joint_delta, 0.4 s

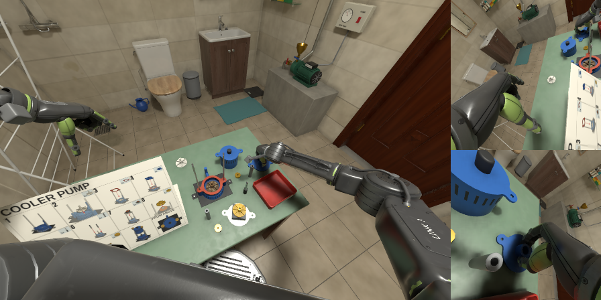R joints 64 21 -94 72 34 -48 51, 585 -75 22, 5 -14 -99, 94 35 0, 24, tips 14 25 124, 24 64 125, 6 64 125, -10 43 56, -22 42 51. L joints 106 108 -86 120 97 -73 -2, 333 448 339, -1 -1 -100, -97 25 0, 71, tips 15 12 123, 15 -105 124, 6 -44 75, -10 -39 70, -21 -39 62. Torso joints 458. Base. Head 11 50. Camera 97 17 662, 63 12 -77, 19 -98 0

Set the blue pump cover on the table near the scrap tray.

R499498499497501502499485t503516496i498490497m500495499r500500500l500500500 L487469495483502494551501t500500500i500500500m500500499r500500497l500499498 B500500500 E499500
